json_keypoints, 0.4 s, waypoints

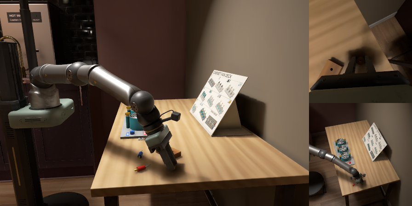R 655 -549 19, 40 -16 -90, -38 -92 0, 27. Camera 559 -1179 374, 7 97 -23, 100 -7 -2
{"arm": {"points": [607.1, -529.0, 127.1, 664.3, -526.8, 19.0, 646.2, -570.6, 18.9]}}

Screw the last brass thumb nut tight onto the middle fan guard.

{"arm": {"points": [606.0, -523.6, 136.9, 658.4, -534.0, 29.0, 650.8, -552.8, 29.0]}}
